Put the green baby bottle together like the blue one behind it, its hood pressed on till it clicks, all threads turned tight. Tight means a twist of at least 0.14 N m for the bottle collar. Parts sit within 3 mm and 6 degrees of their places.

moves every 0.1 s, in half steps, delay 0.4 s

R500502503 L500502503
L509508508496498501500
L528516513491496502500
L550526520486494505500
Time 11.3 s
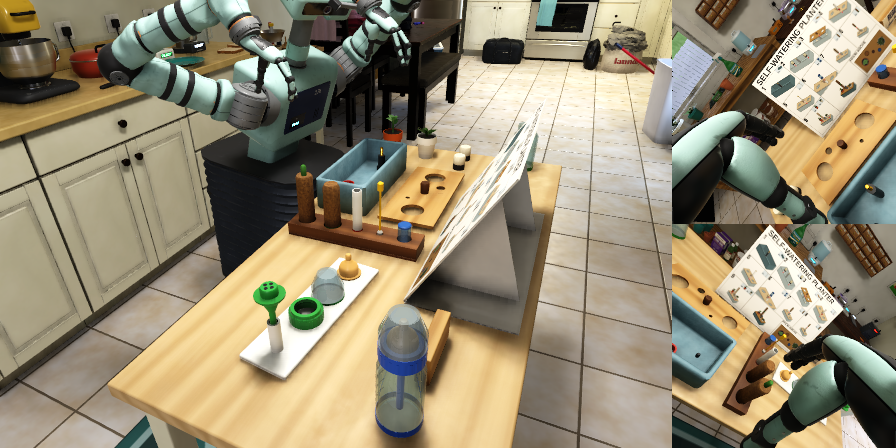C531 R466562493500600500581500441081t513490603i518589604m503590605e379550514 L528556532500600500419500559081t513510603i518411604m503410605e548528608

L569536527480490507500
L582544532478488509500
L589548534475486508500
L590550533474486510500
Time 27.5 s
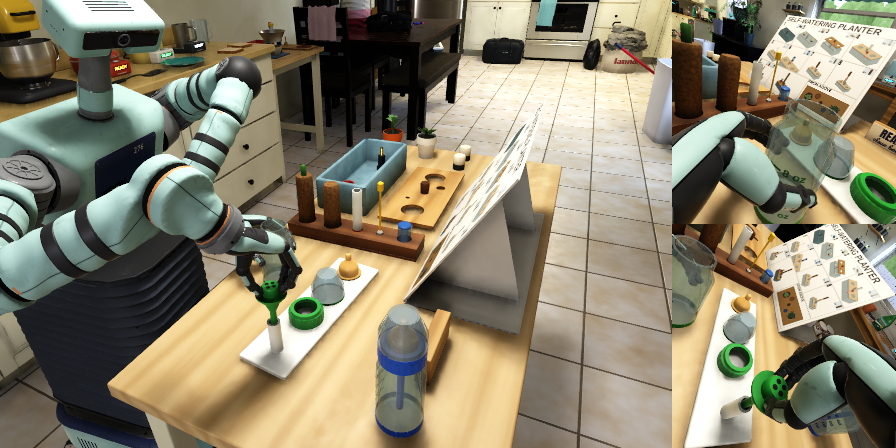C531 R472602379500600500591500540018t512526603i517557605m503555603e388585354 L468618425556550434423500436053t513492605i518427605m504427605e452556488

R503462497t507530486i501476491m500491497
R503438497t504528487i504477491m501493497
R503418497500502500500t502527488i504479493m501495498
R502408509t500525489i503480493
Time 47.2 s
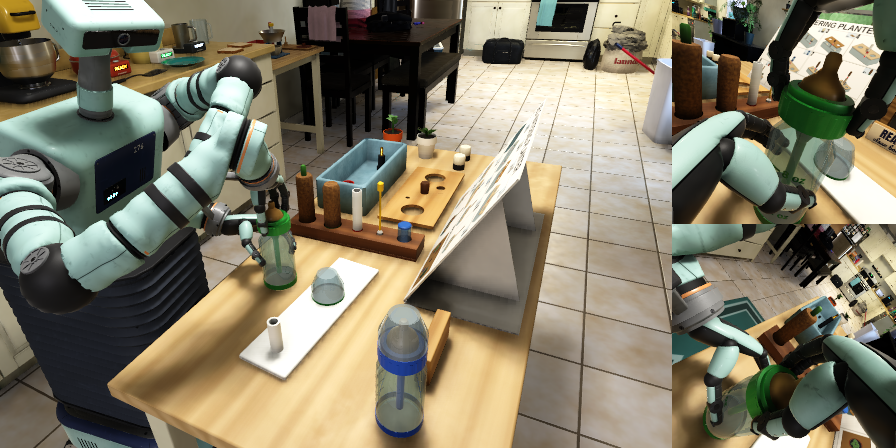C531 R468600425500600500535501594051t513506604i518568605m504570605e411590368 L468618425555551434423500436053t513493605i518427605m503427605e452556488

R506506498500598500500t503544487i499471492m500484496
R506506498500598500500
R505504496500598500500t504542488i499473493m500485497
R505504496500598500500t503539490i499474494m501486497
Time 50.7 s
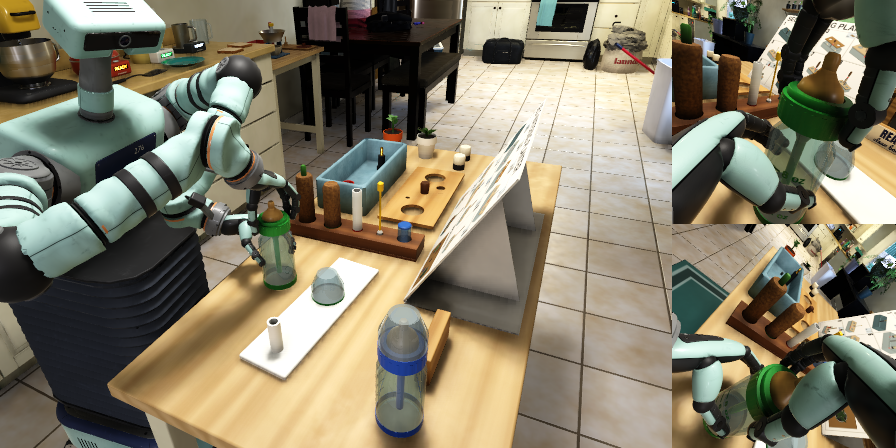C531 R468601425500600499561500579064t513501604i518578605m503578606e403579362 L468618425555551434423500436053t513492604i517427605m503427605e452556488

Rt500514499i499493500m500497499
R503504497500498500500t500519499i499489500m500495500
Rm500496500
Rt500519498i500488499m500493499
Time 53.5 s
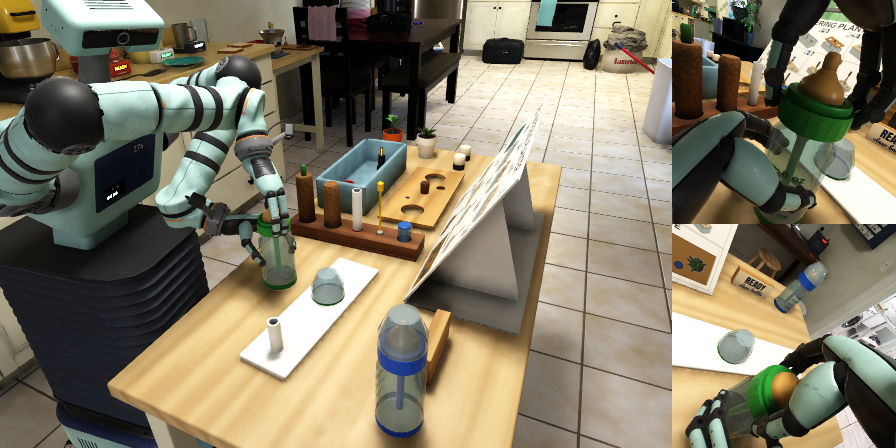C531 R470601425500600499542500409057t512504605i518573605m503574605e417545388 L468618425555551434423500436053t513492604i517427605m503426605e452555488

R502504499503402500500i500501500
R499504498503402500500
R500504497503402500500
R500504497503402500500
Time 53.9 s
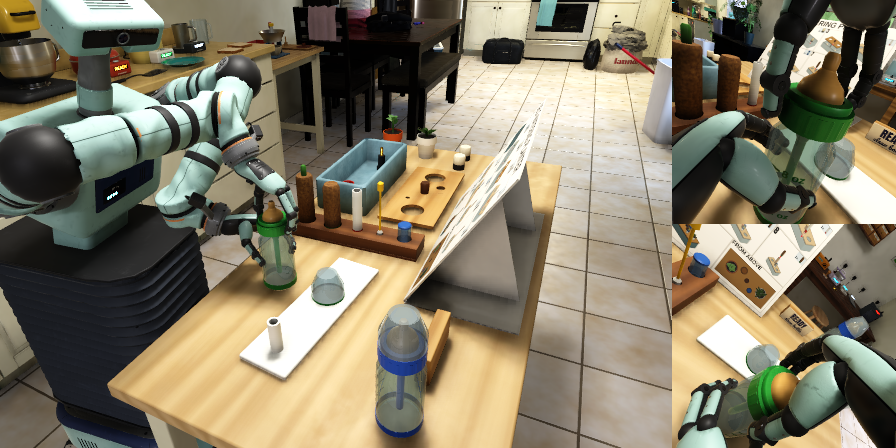C531 R470601425499600500584501445063t513501605i518577605m503577605e413554377 L468618425555551434423500436053t513492604i517427605m503426605e452555488

R500504497503404500500
R500504497501404502500
R502504496501402502500
R502504496504402502500
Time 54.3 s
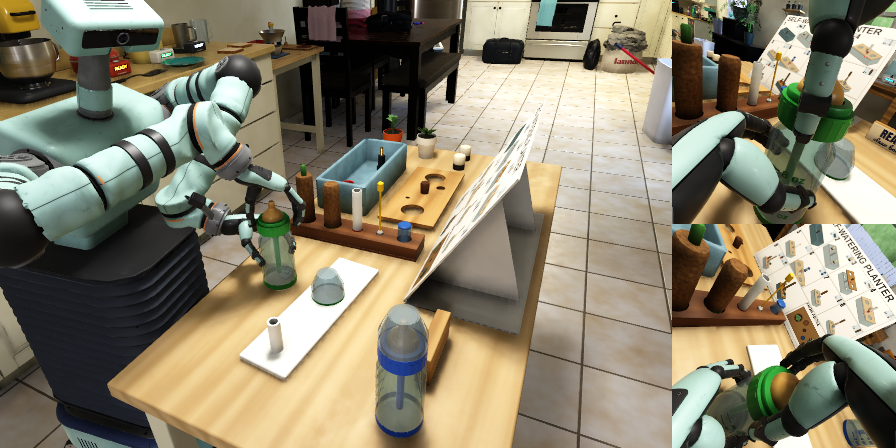C531 R469601425499600499599501517064t513501605i518577606m504577605e404568364 L468618425555551434423500436053t513492604i517427605m503426605e452555488

R502502496504406502500t500502500i500498500m500497500
R502502496501416502500t500508500i500492500m500495500
R503504497501432502500t500510500i500490500m500495500
R503502497501462502500t500504500i500496500m500495500
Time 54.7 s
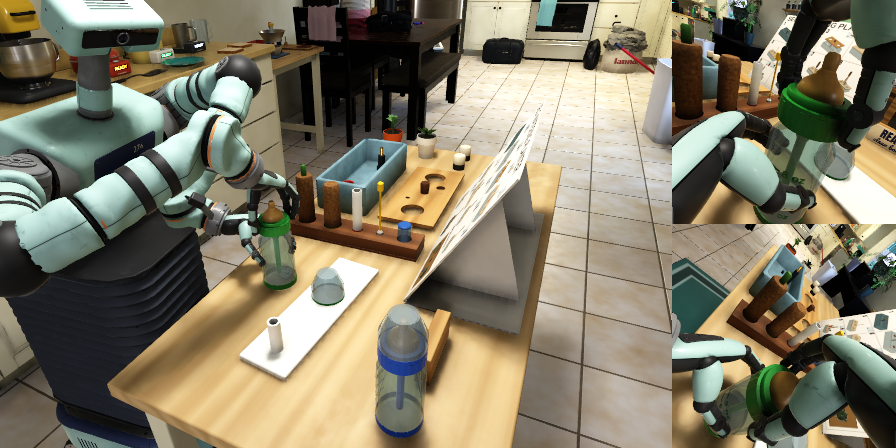C531 R468601425500600499554501584064t513501605i518577606m504577605e404579363 L468618425555551434423500436053t513492604i517427605m503426605e452555488

Rt499498500i500501500m500495500
Rt499500500i500501500m499500500
Rt500509500i500495500m500499500
R504504499500504500500t501517499i500491499m500497499
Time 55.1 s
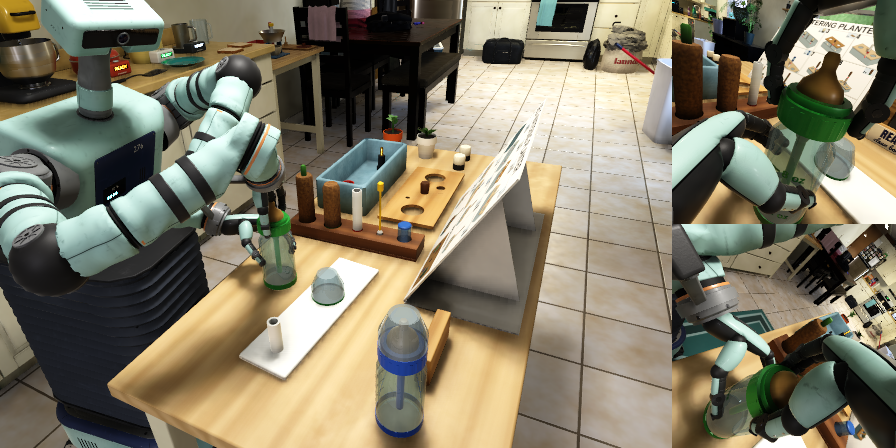C531 R468601425500600500510500600054t513505605i518571606m504573605e411582367 L468618425555551434423500436053t513492604i517427605m503426605e452555488

R504504499500526500500t501520498i500488499m500495499
R503504497499554498500 Li500533493m499518495
R503504497499576498500t501520498i499488499m500494500
R504504499500590500500
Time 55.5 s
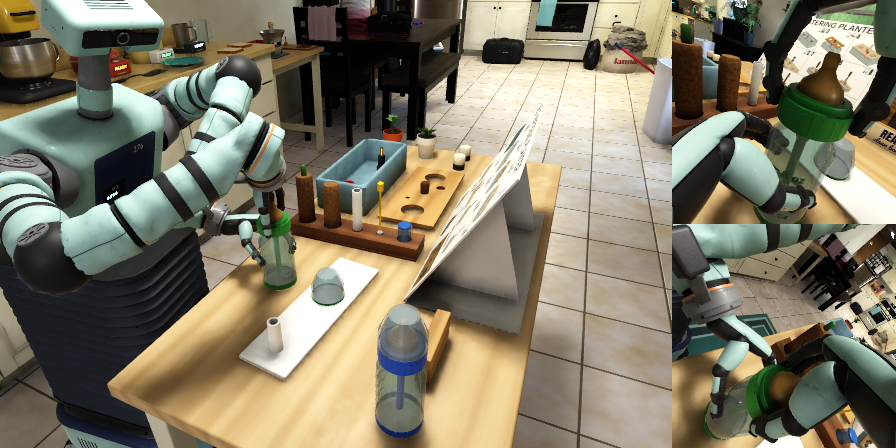C531 R468601425499600500508500600054t513505605i518571606m503572605e412582368 L468618425555551434423500436053t513492604i517427605m503426605e452555488

R507504499502596499500
R507504499502596499500
R504504499500596500500
R506504498500596500500
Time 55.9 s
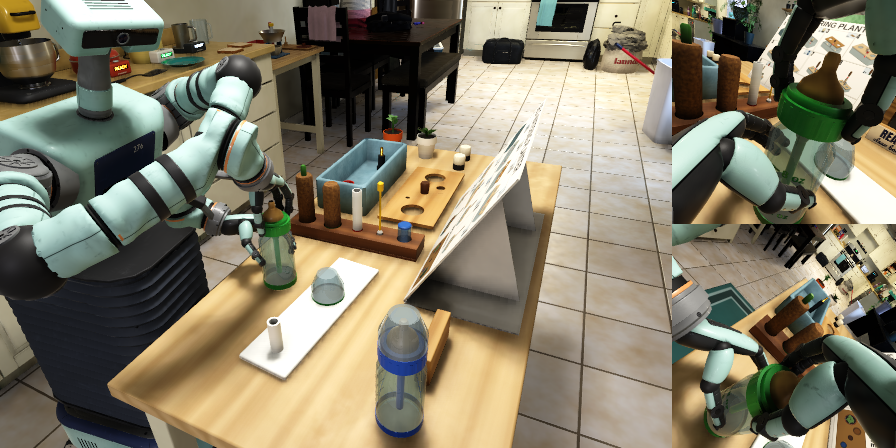C531 R468601425500600499559501581052t513506605i518570605m503571605e404579363 L468618425555551434423500436053t513492604i518427605m502426605e452555488

R507504496502596499500
R507504496500598500500
R506504498500598500500
R507504496499598498500
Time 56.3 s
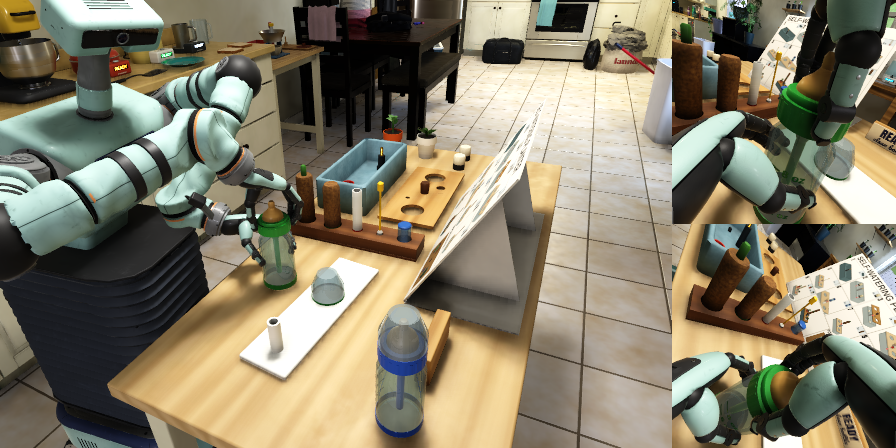C531 R469601425499600499596501529052t513506605i518570605m503571605e401571362 L468618425555551434423500436053t513492604i518427605m502426605e452555488

R506504495497598500500
R506504495498596501500t502515499i500491499m501495499
R505504496498582501500t501505500i500497500m500498500
R505502496497566503500t500499500i500501500m500501500e505426575
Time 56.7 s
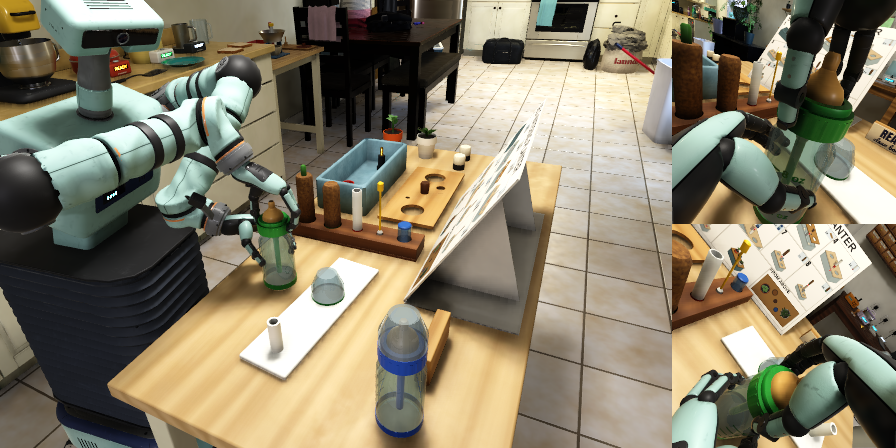C531 R469601425500600501590500457052t512506604i518570605m503571605e408560370 L468618425555551434423500436053t513492604i518427605m502426605e452555488

R505502496498538501500t500499500i500501500m500501500
R503502497498508501500t500499500i500502500m500502500
R503502497498476501500t501498500i500503500m500503500
R503504500501446502500t501496500i500506500m500505500
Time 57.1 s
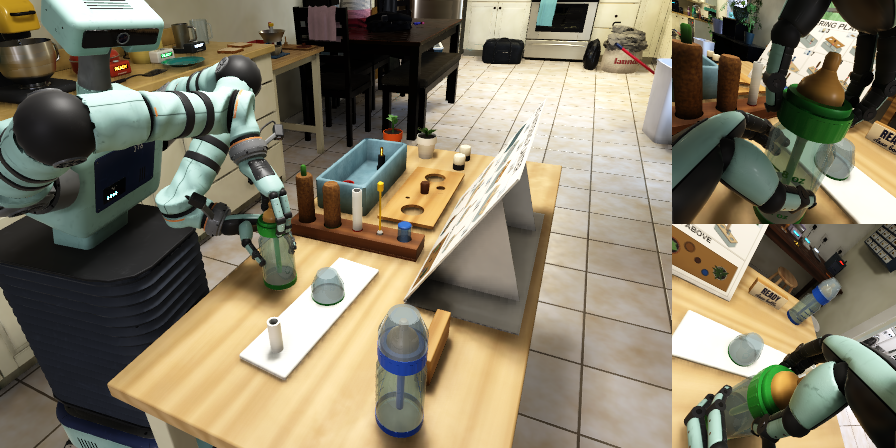C531 R470601425500600500545500411053t512505604i518570605m503571605e416546385 L468618425555551434423500436053t513492604i518427605m502426605e452556488

R500504500501424502500t501496500
R500504500501410502500t500498500
R502504499501404502500t500501500e457564418
R502504499502402499500t500501500
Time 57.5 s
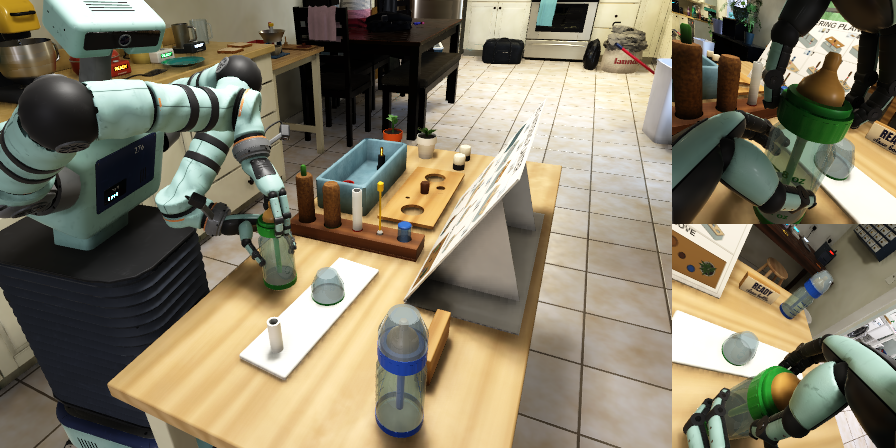C531 R470601425500600499548499412059t512502604i518573605m503574605e416543389 L468618425555551434423500436053t513492604i518427605m502427605e452556488

R500504497502402499500
R500504497501402502500
R500504497501402502500
R500502497503402500500
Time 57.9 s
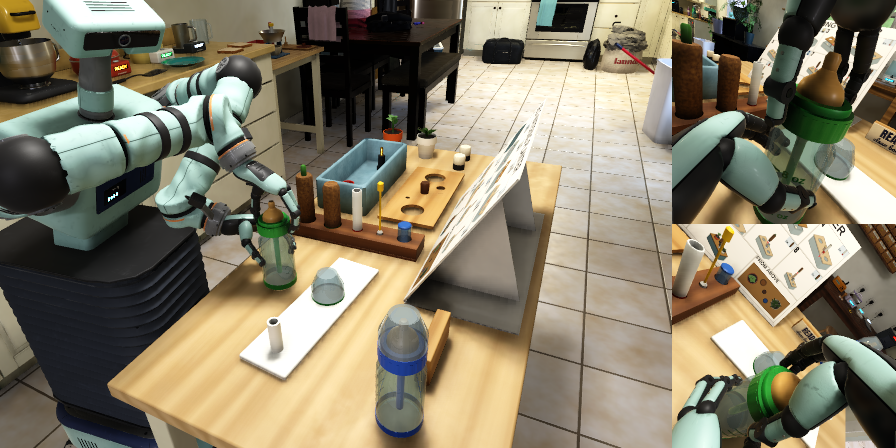C531 R469601425500600499596500470064t513501604i518577605m503577605e408560369 L468618425555551434423500436053t513492604i518427605m502427605e452556488

R502502496503402500500
R502504496501402502500
R502504496503402503500
R502502496503406503500t500503500i500497500m500497500 Lt504453483m501518496
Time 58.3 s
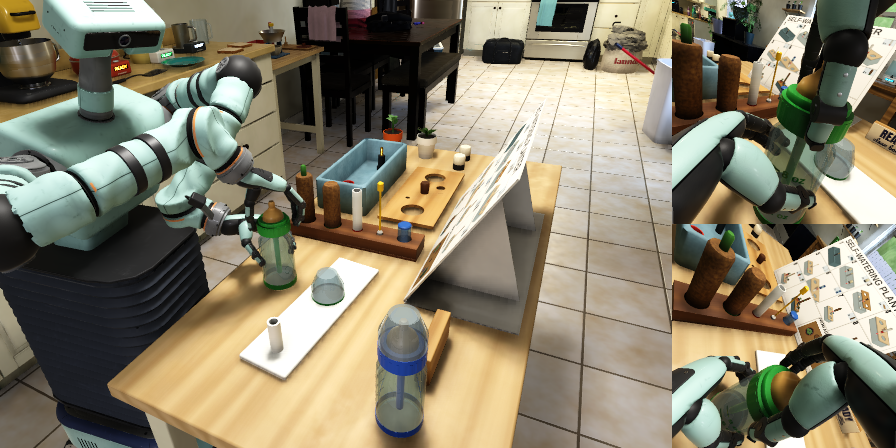C531 R469601425500600498590501543064t513501604i518577605m503577605e401571362 L468618425555551434423500436053t513492604i518427605m502427605e452556488

R503502497501416502500t500509500i500492500m500492500
R503504497501434502500t500503500i500499500m500499500
R503502497501462502500t500508500i500496500m500498500
Rt500514500i499493500m500497500
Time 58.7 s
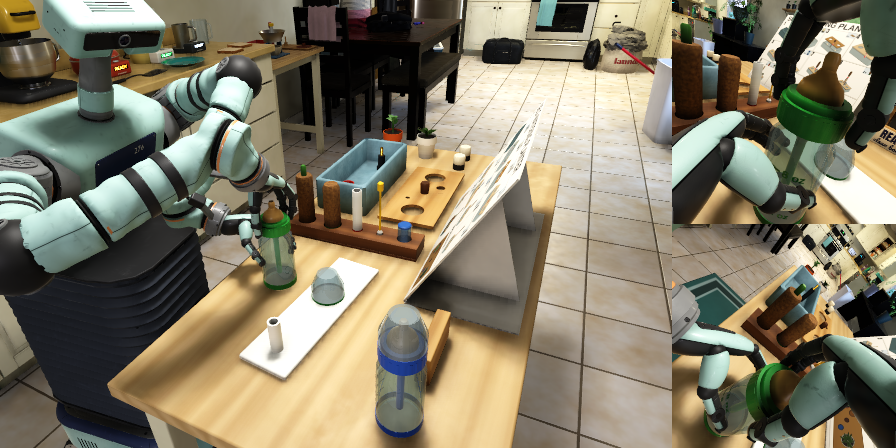C531 R468601425500600499546501589064t513501604i518577605m503577605e404577362 L468618425555551434423500436053t513492604i518427605m502427605e452556488

Rt501519499i499489500m500494500
Rm500495499
R503502500500504500500t500519498i500488499m500494499
R503502500500526500500
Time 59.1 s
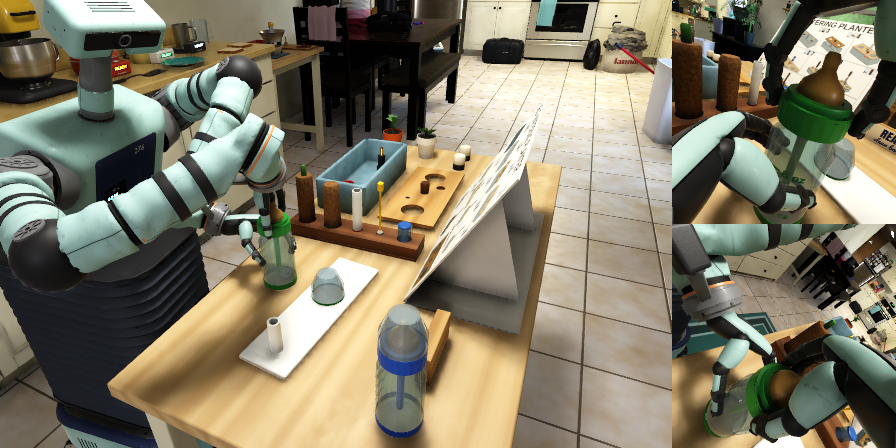C531 R468601425500600500507500600054t513506604i518572605m503573605e411580368 L468618425555551434423500436053t513492605i518427605m503426605e452556488

R502504499501554502500
R503504500503576500500
R504504499502590499500
R504504499500596500500
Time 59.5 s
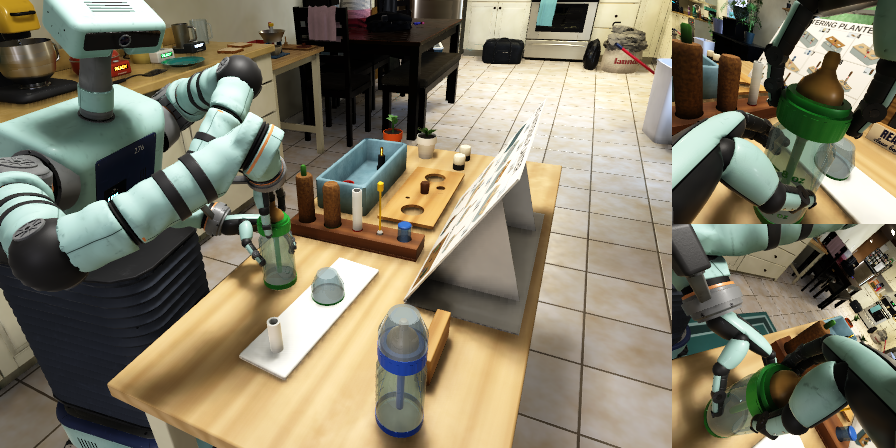C531 R468601425500600499511501599052t513507605i518571606m503571605e411580368 L468618425555551434423500436053t513492604i518427605m503426605e452556488

R506502500500596500500
R506504500502596499500
R506504498502596499500
R506504498500598500500t503519498i499490499
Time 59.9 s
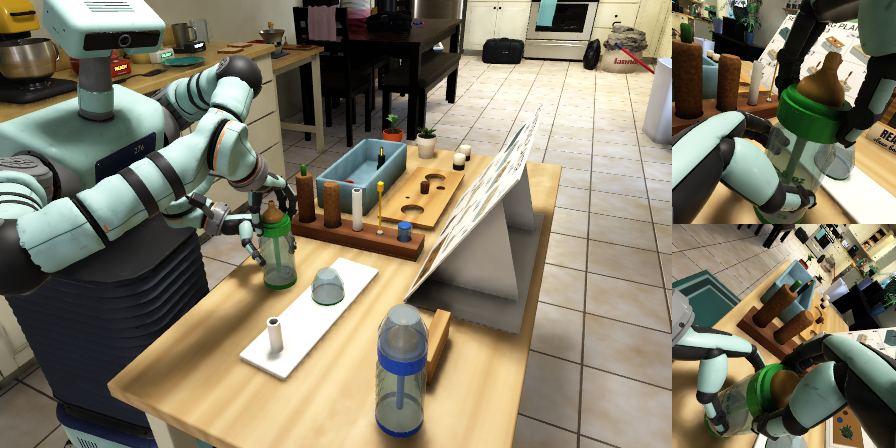C531 R468601425499600499573501569051t512507605i518570606m503571605e401575361 L468618425555551434423500436053t513492604i518427605m503426605e452556488

R506504498500598500500
R507502496499598498500
R507502496497598500500
R507504496498598501500
